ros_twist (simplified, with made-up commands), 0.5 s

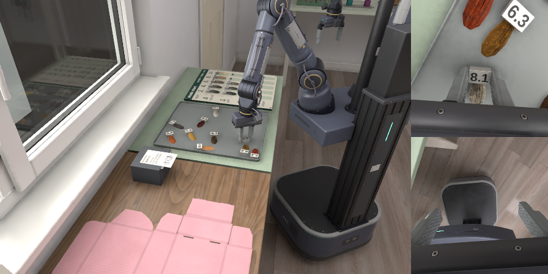R 361 -108 241, 0 0 -100, 0 -100 0, 110. L 2 522 19, 0 0 -100, 8 100 0, 30. Base. Camera -992 1068 815, 77 -29 -58, -35 -94 0

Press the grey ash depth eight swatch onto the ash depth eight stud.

right_twist: {linear: {x: 0.000, y: 0.000, z: 0.000}, angular: {x: 0.00, y: 0.00, z: 0.00}}
right_gripper: {position: 0.110}
left_twist: {linear: {x: 0.003, y: -0.001, z: 0.047}, angular: {x: 0.00, y: 0.00, z: -0.03}}
left_gripper: {position: 0.020}
cmd_vel: {linear: {x: 0.000, y: 0.000}, angular: {z: 0.000}}
